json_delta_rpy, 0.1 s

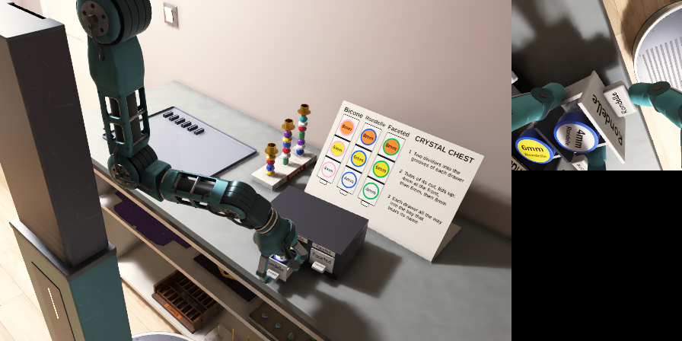R 238 -301 901, 20 2 -98, -57 82 -10, 63, tips 0 -40 153, 35 20 153, -34 20 154. Base. Camera -410 -762 1728, 63 53 -57, 66 -75 3

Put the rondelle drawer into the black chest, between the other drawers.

{"arm": {"position": {"x": 9.5, "y": 0.5, "z": -0.2}, "grip": 0.33}}
